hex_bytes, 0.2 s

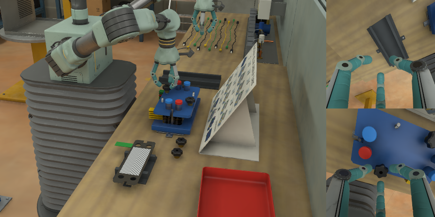R 22 573 1330, 2 100 2, -41 3 -91, 43, tips 0 -30 147, 26 15 146, -25 14 146. L 185 455 1662, 0 100 0, -22 0 -97, 44, tips 0 30 147, 26 -15 146, -26 -15 146. Base. Camera 692, 1 46 89, 100 -1 0

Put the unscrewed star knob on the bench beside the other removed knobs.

7F78028077FA7F3D61B19800800800800800800800800800800800800800800800B0A800800800800800800800800800800800800
